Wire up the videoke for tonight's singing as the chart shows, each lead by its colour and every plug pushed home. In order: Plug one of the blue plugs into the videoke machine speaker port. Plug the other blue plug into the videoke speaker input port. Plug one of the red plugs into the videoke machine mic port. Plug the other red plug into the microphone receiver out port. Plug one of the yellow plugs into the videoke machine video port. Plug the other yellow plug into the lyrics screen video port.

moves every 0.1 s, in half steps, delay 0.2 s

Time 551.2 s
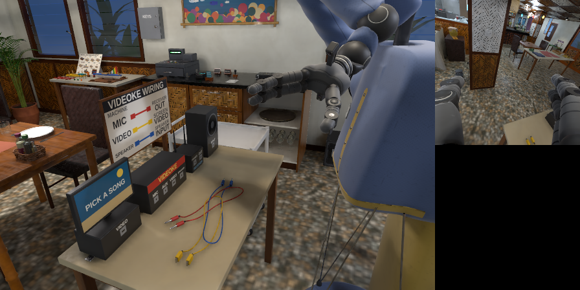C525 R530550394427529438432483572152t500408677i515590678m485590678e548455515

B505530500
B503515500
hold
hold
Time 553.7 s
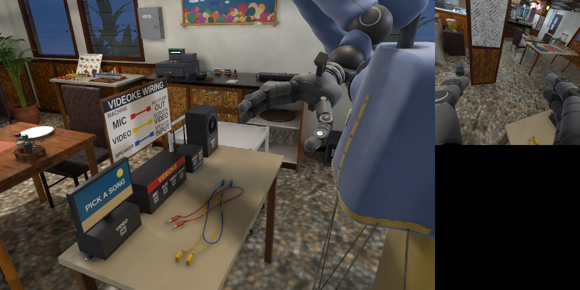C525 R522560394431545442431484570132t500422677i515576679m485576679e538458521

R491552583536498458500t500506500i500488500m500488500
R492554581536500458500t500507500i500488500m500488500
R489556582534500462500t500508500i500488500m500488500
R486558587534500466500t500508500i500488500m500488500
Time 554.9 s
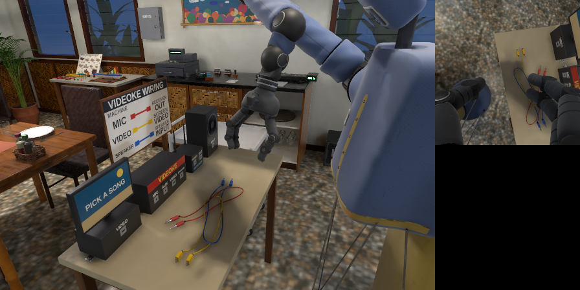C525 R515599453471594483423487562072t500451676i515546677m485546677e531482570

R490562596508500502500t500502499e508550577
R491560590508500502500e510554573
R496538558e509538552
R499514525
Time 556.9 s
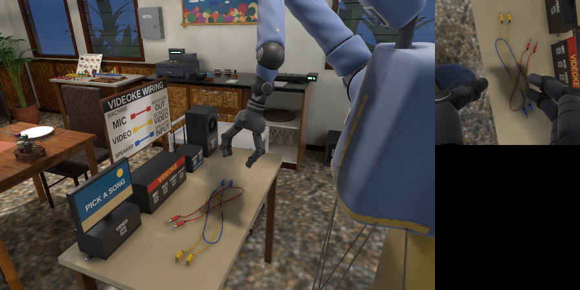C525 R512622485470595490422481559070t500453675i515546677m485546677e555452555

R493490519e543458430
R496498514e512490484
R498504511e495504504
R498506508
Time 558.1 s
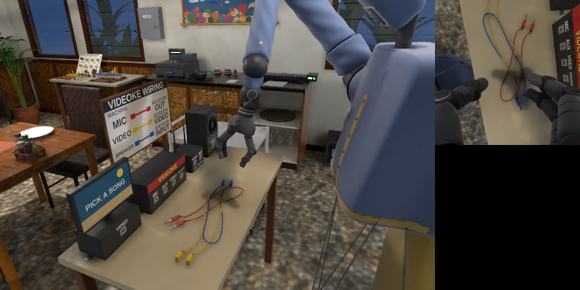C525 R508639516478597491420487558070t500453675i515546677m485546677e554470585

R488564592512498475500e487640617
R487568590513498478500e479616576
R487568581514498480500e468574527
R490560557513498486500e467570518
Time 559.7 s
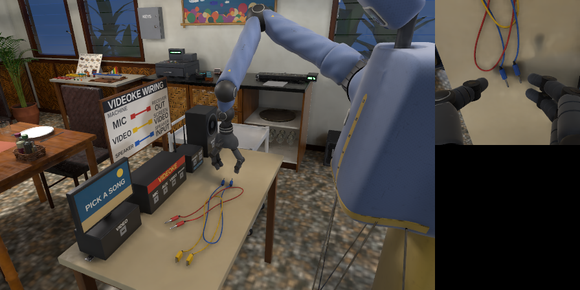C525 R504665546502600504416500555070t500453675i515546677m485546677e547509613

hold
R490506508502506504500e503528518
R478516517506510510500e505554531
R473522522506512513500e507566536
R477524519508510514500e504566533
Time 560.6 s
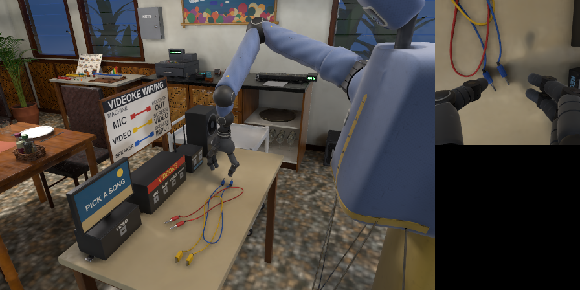C525 R496673552490599511424486564070t500453675i515546677m485546677e547527621

R497534501504506509500
R498524499
R490512501
R480502502
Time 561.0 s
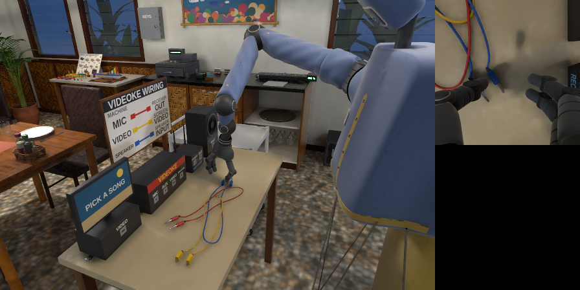C525 R495681553485598514429480567070t500453675i515546677m485546677e544532621

R474496501
R473496503
R473498503
R477498500501498498500
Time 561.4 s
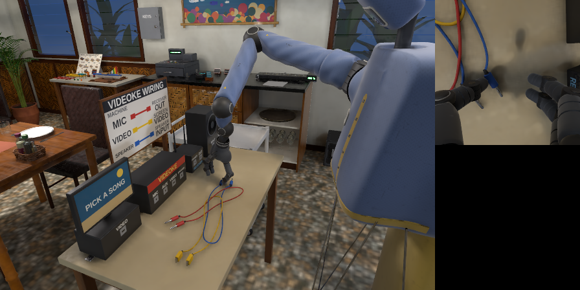C525 R489681554485598514429480567070t500453675i515546677m485546677e543533620

R492496486496492491500
R509496473490486482500e496498495
R516496468487484479500e496492495
R515496467487484479500e476454463
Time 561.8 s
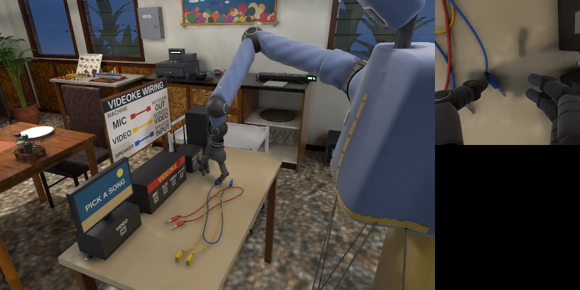C525 R487681552491599510424487564070t500453675i515546677m485546677e541533618

R511496477491488483500e471436451
Re485460470
hold
hold
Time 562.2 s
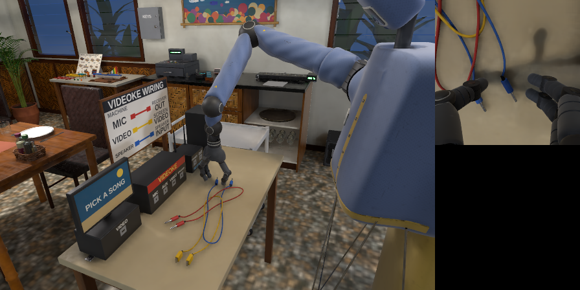C525 R490681547502600503418499557070t500453675i515546677m485546677e537523610

hold
hold
hold
R500496496
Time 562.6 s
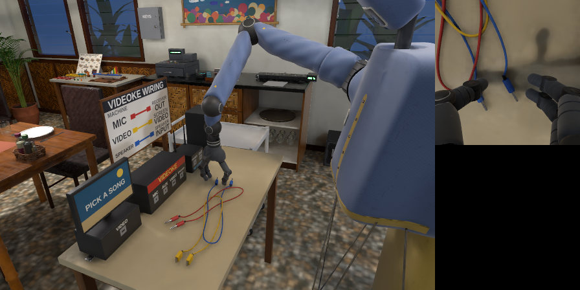C525 R490681547502600503418500558070t500453675i515546677m485546677e537523611

R502496497
hold
hold
R501494498t500500499i500499499m500499499
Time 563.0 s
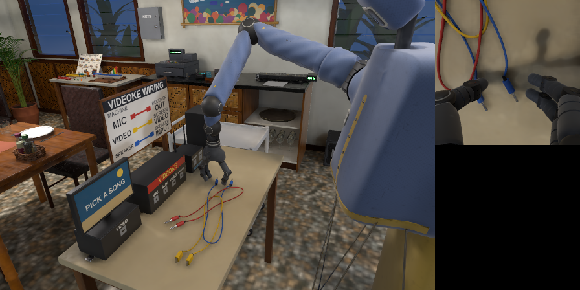C525 R490681547502600503418500557070t500453675i515546677m485546677e537523610

R501480498500506500500t500506491i500491486m500491486e511512516
R502464497500518500500t500511486i500488484m500488484e525526536
R501464498501544503500t500512486i500489487m500489487e531548546
R503474499501568503500t500509491i500490495m500490495e524542535
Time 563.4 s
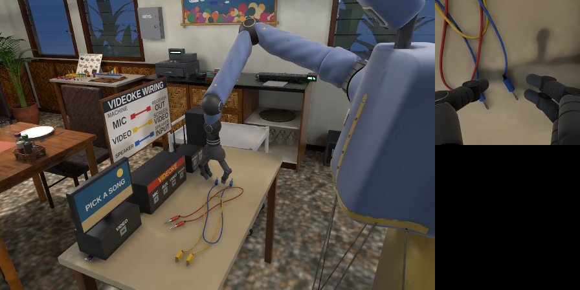C525 R490677547502600503422500562054t500460668i515536665m485536665e540525614

R502486501502586501500i500490499m500490499e513532521
R500492500502596501500t500502498i500494499m500494499e506524513
R501496498503600502500t500503500i500495499m500495499
R502496501502600504500t500505501
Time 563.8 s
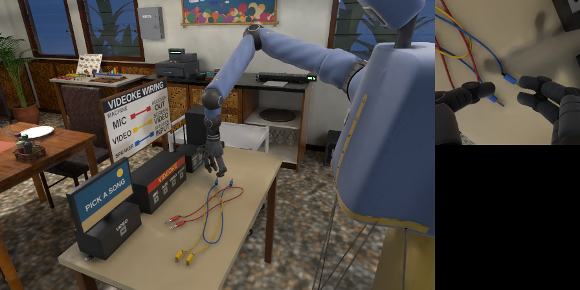C525 R490674547502600502471498596034t500469658i515525661m485525661e543531620

R502496501502598504500t500503500i500500499m500500499e510524515
R502498504501598503500t500505499i500498499m500498499
R502496501502600504500t500503500i500500501m500500501e507520511
R503498502503600502500t500503499i500497500m500497500
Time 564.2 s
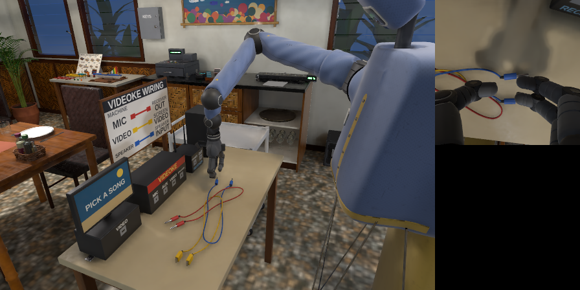C525 R490673548502600502543497590028t500473658i515523659m485523659e545536622

R502498501502598501500t500500501i500500501m500500501e505518507
R501498503501598503500t500500501
R501496505502600504500
R502498504502600504500e507522509
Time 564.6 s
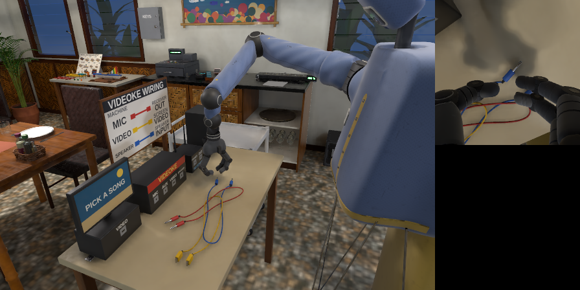C525 R490673549502600502596498528025t500475659i515522660m485522660e547539624

R503500502503600502500
R501496503502598504500e506506506
R502496504501594503500e507498504
R502496504501592503500
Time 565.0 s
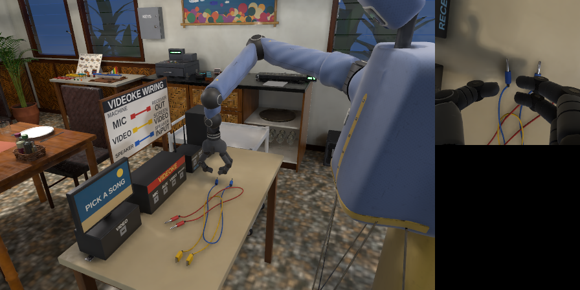C525 R490674550502600503593499464025t500475659i515523660m485523660e548542626

R502498504502594501500
R502498504502598501500e508518510
R502498504502598504500
R501496503502598504500e508514507
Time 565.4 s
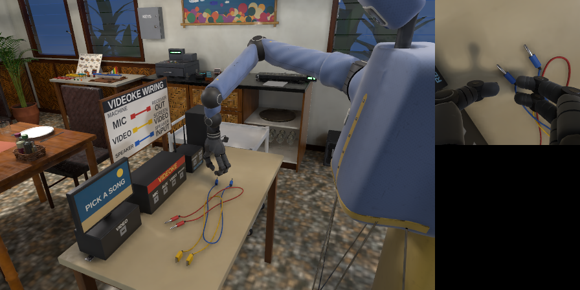C525 R491674552502600502547501412025t500475659i515523660m485523660e550544627

R503498502502600504500
R502498501503600502500
R502498501501600503500e506518506
R501500503501598503500
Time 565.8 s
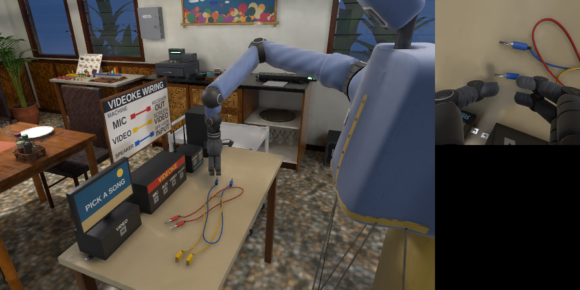C525 R491673553502600503475503403025t500475659i515523660m485523660e551548629

R502500504502598504500
R503504502502600504500e506520506
R503510499501600503500
R501512498501596503500e500512500
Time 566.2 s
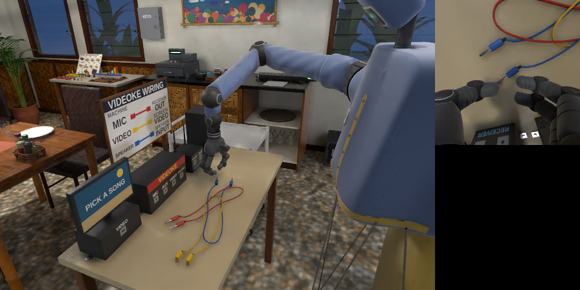C525 R491674554502600503416503446025t500475659i515523660m485523660e552551630

R501510498501584503500e496488495
R499506497501564503500e496488495
R501502498502534501500
hold
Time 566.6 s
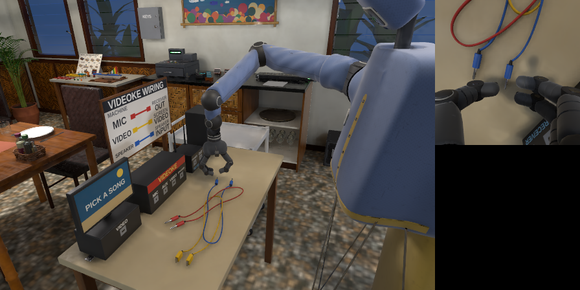C525 R491677554502600503400502507025t500475659i515523660m485523660e551550629

hold
hold
R502498497500500500500
R501500494
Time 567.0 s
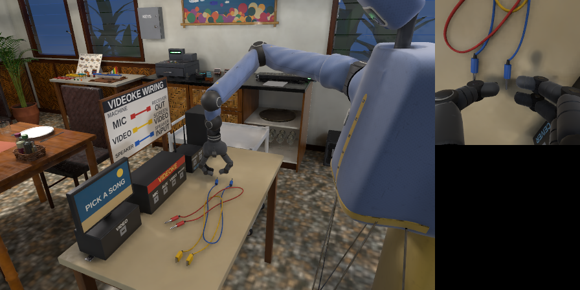C525 R491677554502600503400502509025t500475659i515523660m485523660e551550629

R501506487
R500514479502500501500
R500518477503500502500
R499518478
R499520481502498501500
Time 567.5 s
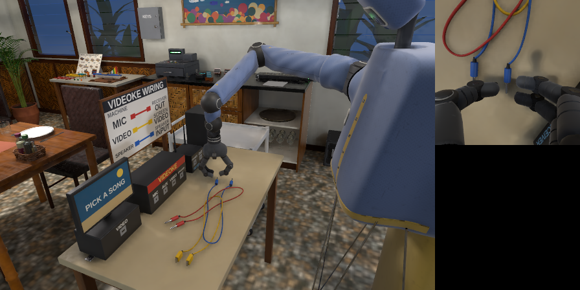C525 R491680551502600504400501509025t500475659i515523660m485523660e548552627

R501524487501498503500
R503526490501500503500
R503524495e492516493
R500520496
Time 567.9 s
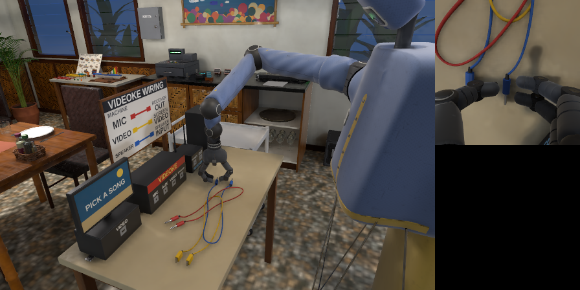C525 R490686548500600505400500508025t500475659i515523660m485523660e545556625

R500514496
Rt500500499
Ri500501501
Ri500501501
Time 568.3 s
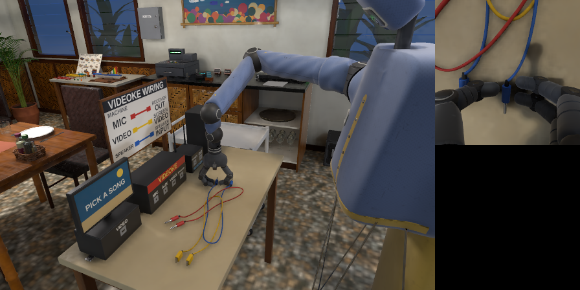C525 R490689548500600505400500509024t500476658i515522659m485523660e544557625

hold
Rt500505501i500497501m500495500
Ri500496501
Rm500495500
Rt500503500i500496501m500495500
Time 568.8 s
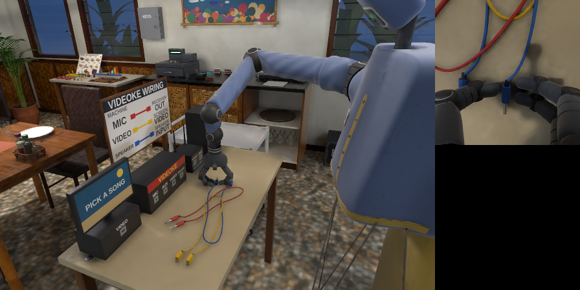C525 R490689547500600504400500509018t500479658i515520659m485519660e544557625

Ri500496501m500495500
Rt500503500i500496501m500495500
Rt500498501i500496501m500500499
Ri500496501m500501500
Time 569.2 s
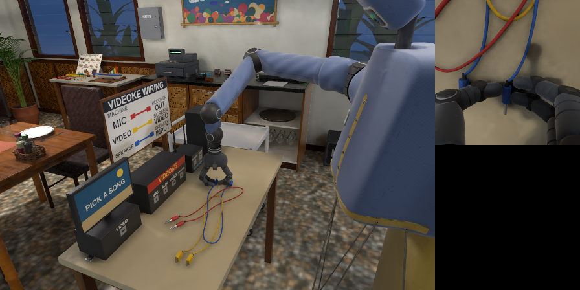C525 R490689547500600504400500509012t500481658i515516659m485515660e544557625

Ri500496501
Ri500496501
R505504499i500496501
Ri500496501
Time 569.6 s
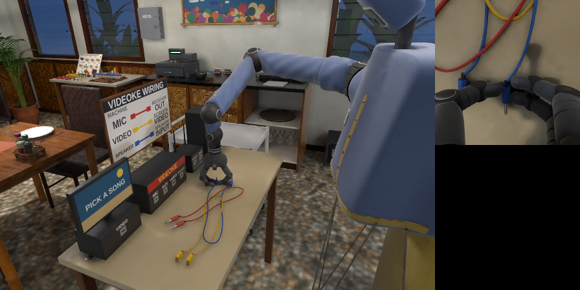C525 R490689547500600504400499509012t500480658i515514659m485516660e544557625

Ri500496501
Ri500496501
Ri500495501
hold
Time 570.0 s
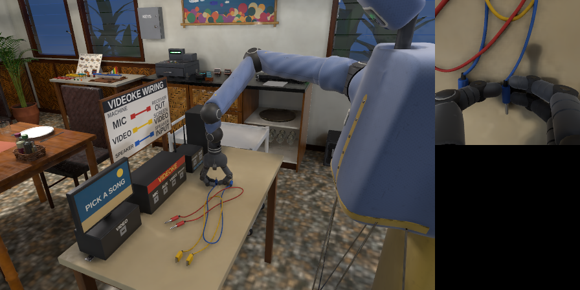C525 R490689547500600504400499509011t500479658i515511660m485516660e544557625

Ri500495500
Ri500495500
hold
Ri500495500
